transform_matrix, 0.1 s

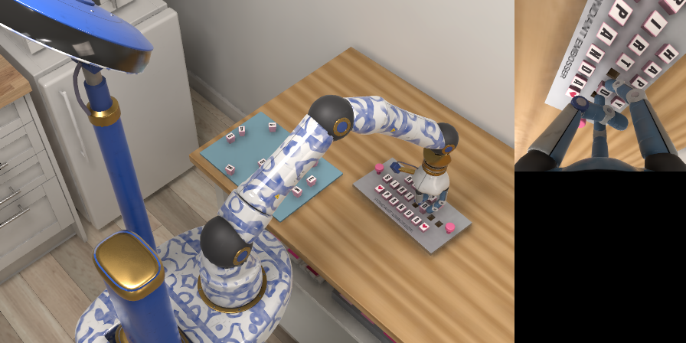R 592 -130 48, -3 2 -100, 100 -2 -4, 26, tips 0 29 102, 15 8 151, -15 7 151. Base. Camera -415 -717 1513, 40 50 -76, 75 -66 -5
matrix: 0.024 0.999 -0.035 0.592 1.000 -0.023 0.020 -0.130 0.019 -0.035 -0.999 0.048; gripper: 0.026; thumb: 0.000 0.029 0.102; index: 0.015 0.008 0.151; middle: -0.015 0.007 0.151
base: 0.000 0.000 0.000

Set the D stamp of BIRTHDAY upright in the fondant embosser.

matrix: 0.024 0.999 -0.035 0.592 1.000 -0.023 0.020 -0.129 0.019 -0.035 -0.999 0.044; gripper: 0.011; thumb: 0.000 0.028 0.102; index: 0.007 0.007 0.149; middle: -0.007 0.007 0.148
